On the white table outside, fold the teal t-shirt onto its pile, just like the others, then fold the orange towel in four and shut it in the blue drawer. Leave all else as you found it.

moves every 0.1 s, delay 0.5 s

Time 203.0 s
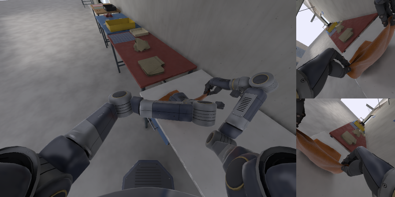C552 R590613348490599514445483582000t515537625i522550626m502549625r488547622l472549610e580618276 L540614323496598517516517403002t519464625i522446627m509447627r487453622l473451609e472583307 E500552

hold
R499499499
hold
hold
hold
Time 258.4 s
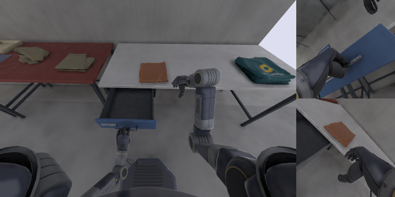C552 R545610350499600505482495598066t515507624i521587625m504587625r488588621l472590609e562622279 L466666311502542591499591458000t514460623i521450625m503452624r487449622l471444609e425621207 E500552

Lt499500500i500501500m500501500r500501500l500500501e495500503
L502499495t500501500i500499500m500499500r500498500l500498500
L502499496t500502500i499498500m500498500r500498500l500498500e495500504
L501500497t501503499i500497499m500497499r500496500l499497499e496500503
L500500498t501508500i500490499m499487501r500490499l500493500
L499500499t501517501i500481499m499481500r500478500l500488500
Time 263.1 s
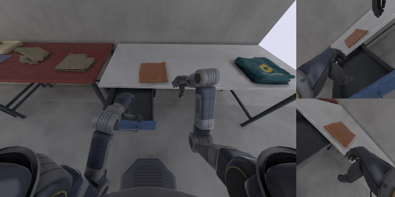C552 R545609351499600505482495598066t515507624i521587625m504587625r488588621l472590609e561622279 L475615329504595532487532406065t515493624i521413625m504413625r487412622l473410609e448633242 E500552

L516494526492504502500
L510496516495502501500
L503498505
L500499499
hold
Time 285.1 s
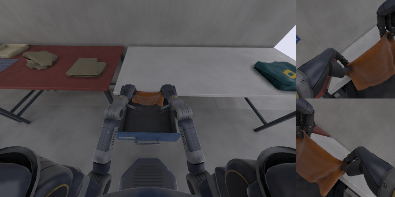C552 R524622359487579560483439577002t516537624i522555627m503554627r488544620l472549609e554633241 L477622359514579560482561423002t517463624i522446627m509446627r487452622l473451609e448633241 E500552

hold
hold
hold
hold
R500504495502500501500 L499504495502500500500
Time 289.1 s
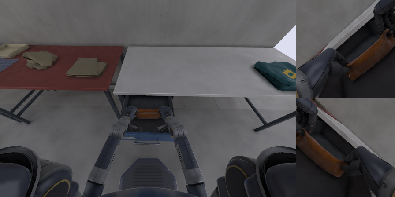C552 R523659339491591541480458589002t517537625i522555627m503553626r489543620l472549609e549630219 L476659339510591541480542411002t517463624i522446627m509446627r487452622l473451609e443630221 E500552

R500509491492500498500 L500509491492500502500
R500508492492500498500 L500508492493500502500
R500505494 L500505494495500501500
hold
hold
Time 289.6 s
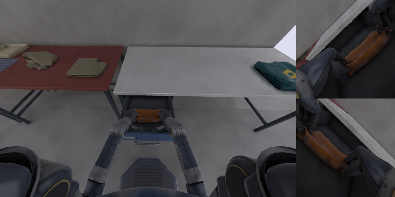C552 R523665333494597524479475594001t517537625i522554627m503553626r489543619l472549609e549630220 L476665333506597524478525406002t517463624i522446627m509446627r487452622l473451609e443630222 E500552

hold
R500492499498500499500 L500492499498500501500
R500485498496500499500 L500485498496500501500
R500483498495500499500 L500483498496501501500
R500483497495500499500 L500483497496501501500
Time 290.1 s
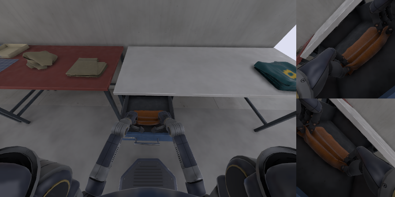C552 R523668330496599516478484596001t517537625i522554627m503553626r489543619l472549609e549630221 L476668330504599515478516404002t517463624i522446627m509446627r487452622l473451609e443631224 E500552

R500483497495500499500 L500482497495500501500
R500483496495500499500 L500482497495500501500
R500482494495500499500 L500482494495500501500
R500481491495500499500 L500482490494500502500
R500481489494500498500 L499481489494500502500
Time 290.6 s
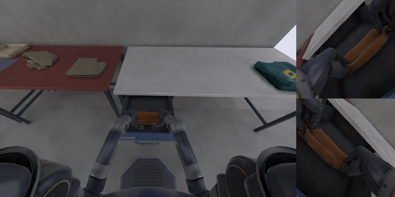C552 R523662329498599510478490597001t517537625i522554627m503552626r489543619l472549609e551631225 L476662329503599510477511403002t517463624i522446627m509446627r487452622l473451609e444631226 E500552

R500481489493500498500 L499481489494500501500
R500481489494500499500 L500481489494500501500
R500482489494500499500 L500482489494500502500
R500486488494500498500 L500485489494500502500
R500490488495499498500 L500490488495500501500
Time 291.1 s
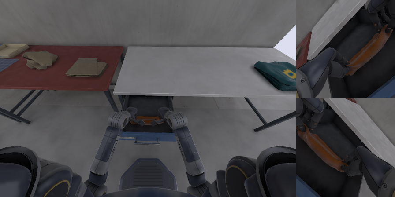C552 R523652325500600501478499598001t517537625i522554627m503552626r489543619l472549609e553632232 L476652325500600500477500403002t517463624i522447627m509446627r487452622l473451609e445632233 E500552

R500492487495499499500 L499492487495500501500
R500492486495500499500 L499492487495500501500
R500492487495500499500 L500492487496500501500
R500493489496500499500 L500493488496500501500
R500496493497500499500 L499496492497500501500
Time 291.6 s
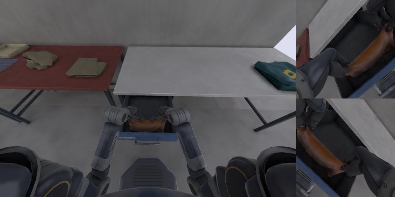C552 R522643319503599490478510597001t517537625i522554627m504552626r489542619l472549609e555633240 L476643319498599490477489403001t517463624i522447627m509446627r487452622l473451609e446633240 E500552

hold
R501500499
hold
hold
R500507500499500500500 L500507501499500500500
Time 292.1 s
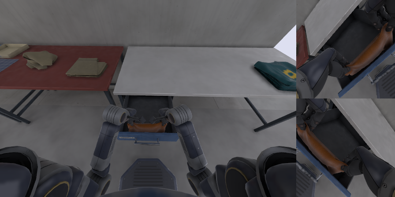C552 R522639312504598482478518596001t517537625i522554627m504552625r489542619l472549609e555633244 L476639312496598482478482404001t517463624i522447627m509446627r487452622l473451609e447633242 E500552

R500513501498500500500 L500513501498500501500
R501516501498500499500 L499516501498500501500
R501515502498500499500 L500515502498500500500
R500511508 L499511508499500500500
R500507515 L499507515
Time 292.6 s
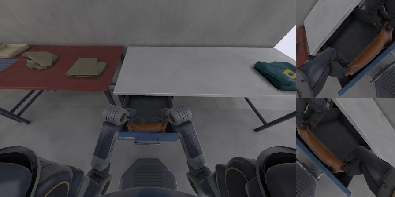C552 R522639312504598481478519596001t517537625i522554627m504552625r489542619l472549609e555633245 L476639312496598481478481404001t517463624i522447627m509446627r487452622l473451609e447633243 E500552

R501506518 L500506518
R501506519 L500506519
R501505518 L499505518
R501505518e506497516 L499505518
R501507518 L500507519
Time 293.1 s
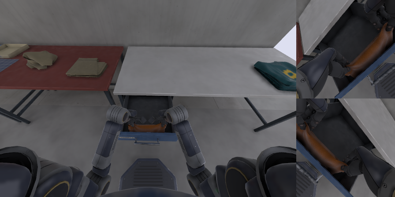C552 R522646314505597478478522595001t517537625i522554627m504552625r489542619l472549609e555633243 L476646315495597478478478405001t517463624i522447627m509446627r487452622l473451609e447633242 E500552

R501509518 L500509519501500500500
R501510519501500500500 L499510519
R501511519 L499511518501500500500
R501511518501500500500 L499510519
R501510518502500500500 L499510519502500500500
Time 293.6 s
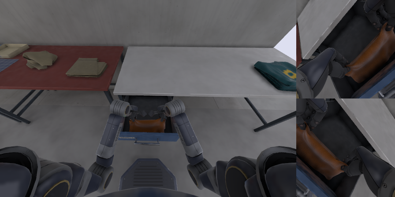C552 R522649324505597478478523595001t517537625i522554627m504552625r489542619l472549609e557632251 L476650325495597478478478405001t517463624i522447627m509446627r487452622l473451609e448633248 E500552

R501510517502500501500 L500511517
R501511516 L500511515502500500500
R501511515502500500500 L499511515
R501511514502500500500 L499511515502500499500
R501511515502500500500 L499511514502500499500
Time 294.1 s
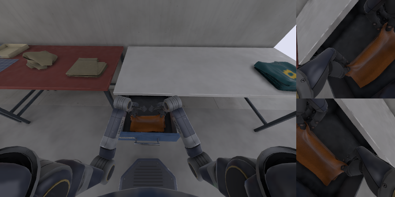C552 R523655335505598479478522595001t517537625i522554627m504552625r489542619l472549609e558631257 L476655335495598479477478405001t517463624i522447627m509446627r487452622l473451609e449632254 E500552

R501510515502500501500 L499510514502500500500
R501510514503500501500 L499509514503500500500
R501509514504500501500 L499509514504499499500
R501508513504500501500 L499509514504499499500
R501508512503500500500 L499508513504500499500
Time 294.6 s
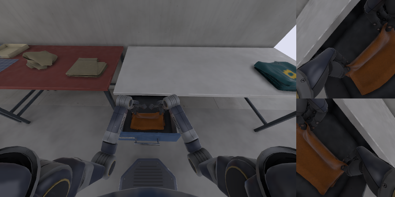C552 R523661343504598482478519596001t517537625i522554627m504552625r489542619l472549609e559630261 L477661343496598482477481404001t517463624i522447627m509446627r487452622l473451609e450631258 E500552

R500506507502500500500 L499505508
R500502502
hold
hold
Li498497500m498491500r501492500l499493500
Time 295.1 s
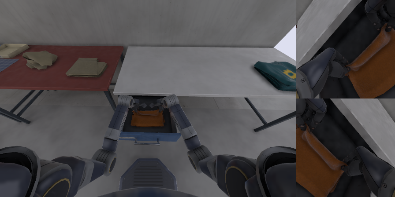C552 R523666351503599487478514597001t517537625i522554627m504552625r489542619l472549609e559629263 L477666351497599487477486404001t517463624i522447627m509446627r487452622l473451609e450630261 E500552

Li498492501l498490502
Li498492501m497491499r502492500l496485503
Li499492500m496492498r501492499l498485502
Li499492499m497492498r501491500l499484501
Li500492499m498492498r500490500l500484499
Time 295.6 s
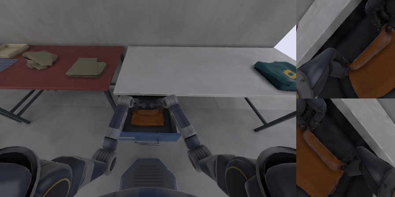C552 R523667353503599488478512597001t517537625i522554627m504552625r489542619l472549609e559629264 L477667353498599488477488403001t517462624i522446627m509446627r487452622l473451609e450630261 E500552

Li500492498m499490498r499488501l501484498
Li500493498r499488501l503487497
Li500497498r499488500
Li500502499r499488500l502496499
Li500506499r500489499
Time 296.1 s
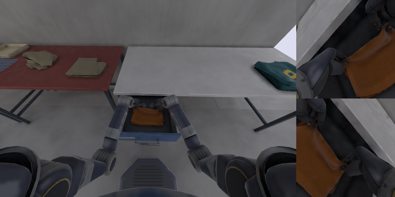C552 R523667353503599488478512597001t517537625i522554627m504552625r489542619l472549609e559629264 L477667353498599488477488403000t518434611i521418628m505423627r489438622l469428612e450630261 E500552

hold
Ri498485494m501499498r500508501l499505500
Ri498508501m501508500l499507500
Rm501508499r501508500l496515503
Ri498508501m500508499r501508500l497515502
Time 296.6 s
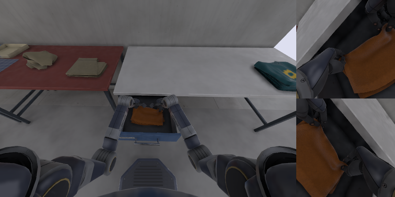C552 R523667353503599488478512597001t517537625i522554627m504552625r489542619l472549609e559629264 L477667353498599488477488403000t521424604i521409625m504414625r488419622l472412609e450630261 E500552

Ri499508500m500508498r500510501l498516501
Ri500508500m500510499r499511502l500516500
Ri500508499m500511499r499512502l501516499
Ri501508498m500509499r499512501l503513498
Ri501508498r500512501l504509498
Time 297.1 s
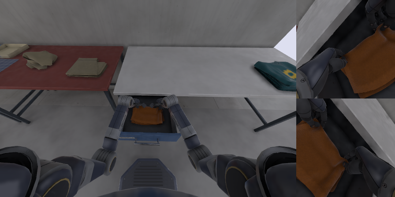C552 R523667353503599488478512597000t518554619i521571629m504566627r489551620l469561611e559629264 L477667353498599488477488403000t522425604i521411625m504414625r488414621l472412609e450630261 E500552

Rr500512500
Ri500499499r499513500
Rr499512499
Ri500495500
Ri500493500r500506500
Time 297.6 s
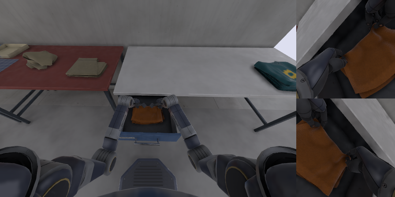C552 R523667353503599488478512597001t519572607i521592627m504585625r488569622l470585610e559629264 L477667353498599488477488403000t522425604i521411625m504414625r488414621l472412609e450630261 E500552

Ri500493500
Ri500493499
R501500500i500494500
hold
hold
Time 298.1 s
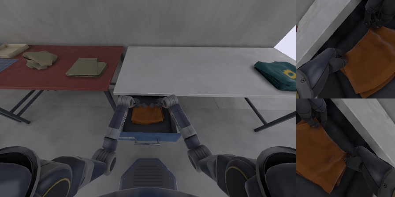C552 R523667353503599488478512597000t521576604i521593626m504586625r487585621l473588609e559629264 L477667353498599488477488403000t522425604i521411625m504414625r488414621l472412609e450630261 E500552

hold
Rt491462517i500484500m500489500r500492500l499493500 Lt490539517i500515500m500509500r500509500l500507500
R500499499501500500500t489421518i500491501m500497501r500501500l500500499 L500500499501500500500t490578517i500508501m500501500r500501500l500501500
Rt489419513i500499501m500504501r500506500l500505499 Lt489576513i500499501m500494500r500494500l500496499
R500500499501500500500t499454503i500509500m500510500l500509499 L500499499501500500500t498541503i500490500
Rt502490500i500508499 L500499499t503509501i500491500m500494500
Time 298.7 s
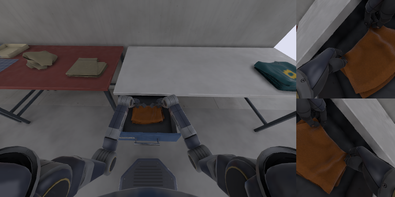C552 R523667353503599488478512597000t521576603i521590625m504586625r488586622l473588609e559629264 L477667353498599488477488403000t522425604i521411625m504414625r488414621l472412609e450630261 E500552

R500499499501500501500t505505502 L500500499501500500500t503497501l500498500
Rt500506501 Lt500497501i500498500
R500499499501500500500t500503500i500501500m500501500 L500499499501500500500t500499500l500499500
hold
R500500499502500500500 L500499499501500499500l500498499
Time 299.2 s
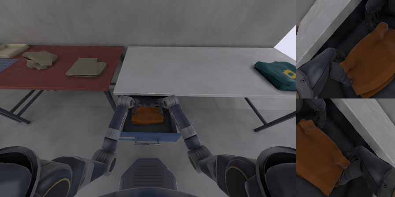C552 R523667353503599489478511597075t513497623i521586626m504588626r488590622l472592608e559629263 L477667353498599490477489403073t512500623i521413626m504411625r488410622l472410609e450630261 E500552

R500499498 L500498498502500499500t501500500
R500497497502500501500 L499497497503500500500
R500496497503500501500 L500497497503500500500
R500496498503500501500 L500497498503500499500l500501501
R500497498503500500500 L500497497503500499500
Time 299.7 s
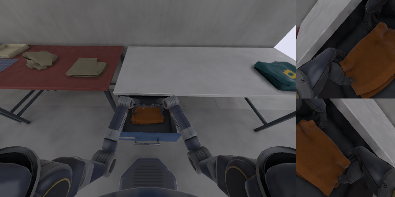C552 R523667353502600491478509597071t515504624i521590625m504590625r488590622l473591609e559630262 L477667353498600491477491403072t514497624i521410626m504410625r488410622l472409609e450631260 E500552

R500497497503500500500 L499496497503500499500l500501500
R500497497503500501500 L500496498l500499500
R500497498503500501500 L500497498502500499500
R500498498 Ll500499500
L500499499501500500500
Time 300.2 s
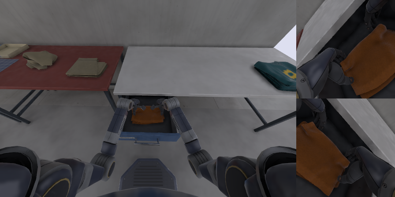C552 R523666352501600496478504597072t515504624i521590625m504590625r488590622l473591609e559630259 L477666352499600496477496403072t515497624i521410626m504410625r488410622l472408608e449631257 E500552

hold
L500500499
hold
hold
hold
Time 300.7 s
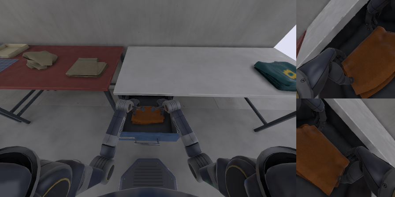C552 R523665351500600500478500597072t515504624i521590625m504590625r488590622l473591609e558631256 L477664352500600500477500403072t515497624i521410626m504410625r488410622l472407608e449632254 E500552

L500500499
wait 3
R501485493501500500500 L499486494501500500500t500494500i500504500m500505500r500505500l500505501
R502472487502500500500 L498472488502500500500
R502467485502500501500 L498467486502500500500m500505500r500505500l500506501
R502468485502500501500 L499468486502500499500t500495500i500504500m500505500r500505500l500505500
R503468485502500500500 L499468487502500499500t500495500i500504500m500505500r500505500l500505500
R504469485502501500500 L499470485502500500500t500495500i500504500m500505500r500505500l500504500
R511474486503501501500 L502477476502500500500t500496500i500505500m500505500r500505500l500504500
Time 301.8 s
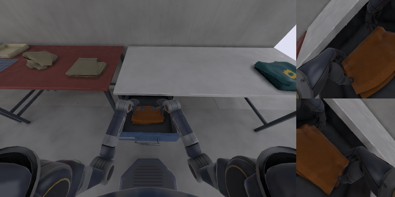C552 R523662350500600500477500597072t515504624i521590625m504590625r488590622l473591609e558631255 L477662351500600500477501403070t515496624i521411626m504411625r488411622l472409609e449632253 E500552

R519479486503502501500 L505486466t500496500m500505500r500505500l500504500
R523481485503502500500 L506489461501501499500t500496500i500505500m500505500r500505500l500504500
R524482485504502500500 L507490460502501499500t500496500i500505500m500505500r500505500l500504500
R524482486504502501500 L506490462t500496500i500506500m500505500r500505500l500505500
R524482486503502501500 L507490462501501500500t500496500i500506500m500505500r499505500l500504500
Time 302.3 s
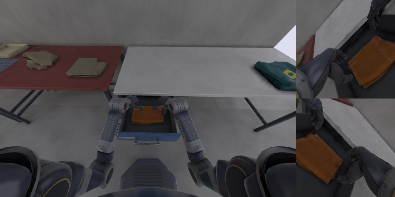C552 R525644343499600505478495597072t515504624i521590625m504590625r488590622l473591609e558632252 L476645343501600505477505403054t515487624i521417626m504419625r488419622l472418609e448632251 E500552

R523482486503502500500 L506491462501501500500t500496500i500506500m500505500r499505500l500505500
R523483487504503500500 L506492462501501500500t500496500i500506500m500505500r500505500l500505500
R522487489504503501500 L507497464502501499500t500496500i500506500m500505500r500505500l500505500
R520492491504503500500 L509503467502502499500t500496500i500506500m500505500r500505500l501505500
R519494493504503500500 L510505468502503499500t500496500i500507500m500505500r500505500l501506500
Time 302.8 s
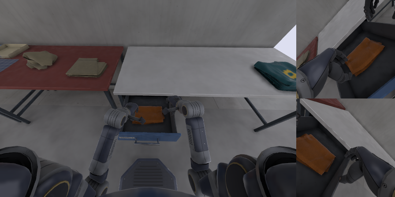C552 R537634335498599513482487598072t515504624i521590625m504590625r488590622l473591609e555633244 L479638324502600509476509403040t515481624i521425626m504427625r488427622l472425609e445633235 E500552

R519494493504503500500 L509506468t500496500i500507500m500505500r500505500l500506500
R519494493504504500500 L509506468502502500500t500495500i500507500m500505500r500505500l500505500
R519494493504504501500 L509505468502503499500t500495500i500507500m500505500r500505500l500506500
R520494493504503501500 L509505468502503499500t500495500i500507500m500505500r500505500l500506500
R519495493503503500500 L509507469502502499500t500495500i500507499m500505500r500505500l500506500e476478482
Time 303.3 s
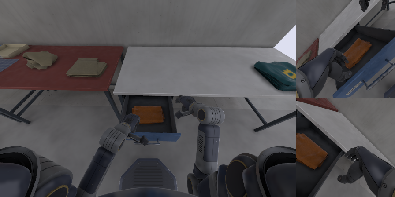C552 R549626330498598520487480597072t515504624i521590625m504590625r488590622l473591609e552633238 L483636304503599512474512404026t515476624i521435626m504435625r487435622l472433609e437628217 E500552

R518496493503504500500 L508516475502502499500t499495500m500505500r500505500l500505500
R517497493504505500500 L507525480502503500500t499495500m500505500r500505500
R516497493504505500500 L506528482502504500500t500495500
R515497494503504500500 L505528483502504499500t500495500
R509498496 L503527490502502499500t500494500
